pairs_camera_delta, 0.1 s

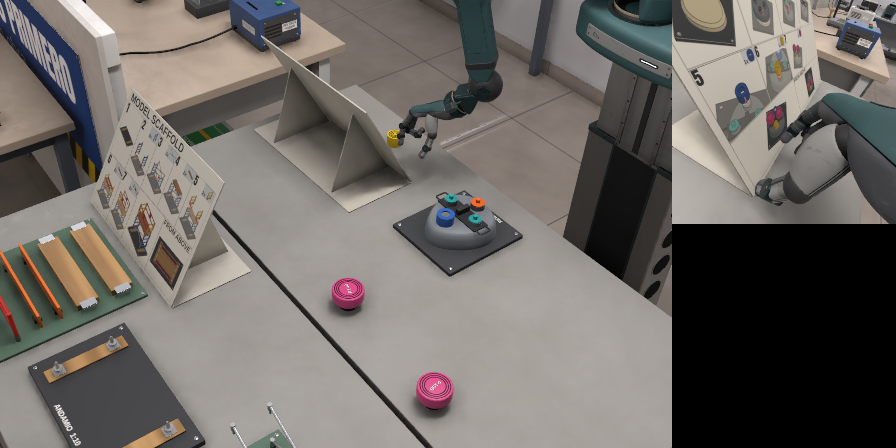R 182 -186 2003, -33 87 36, -67 -49 56, 35, tips 15 12 124, 15 81 126, 6 43 74. Base. Camera 1269, 0 -75 -66

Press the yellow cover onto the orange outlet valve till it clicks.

position x=-9 y=-27 z=+45 rotation rx=+0.0 ry=+4.1 rz=+4.3 thumb thumb_x=+0 thumb_y=+0 thumb_z=+0 index index_x=+0 index_y=+0 index_z=+0 middle middle_x=-1 middle_y=+0 middle_z=+0
